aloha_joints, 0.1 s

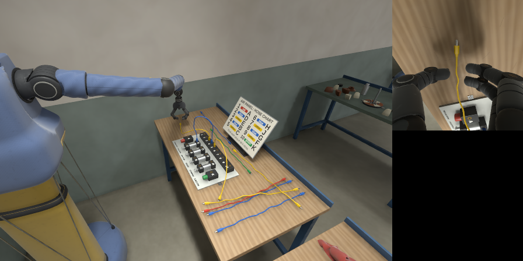R joints 10 78 -20 67 -77 -7 174, 507 -946 936, -1 0 -100, -25 -97 0, 29, tips 0 -27 159, 15 25 160, -15 25 160. Torso joints 923. Base. Camera -979 -642 1847, 79 -24 -57, -30 -95 -2
[0.170, 1.361, -0.349, 1.170, -1.336, -0.130, 3.038, 0.19, 0.000, -0.027, 0.159, 0.015, 0.025, 0.160, -0.015, 0.025, 0.160, 0.923, 0.000, 0.000, 0.000]

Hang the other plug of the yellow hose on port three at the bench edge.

[0.170, 1.345, -0.338, 1.166, -1.341, -0.150, 3.035, 0.19, 0.000, -0.027, 0.159, 0.015, 0.025, 0.160, -0.015, 0.025, 0.160, 0.924, 0.000, 0.000, 0.000]
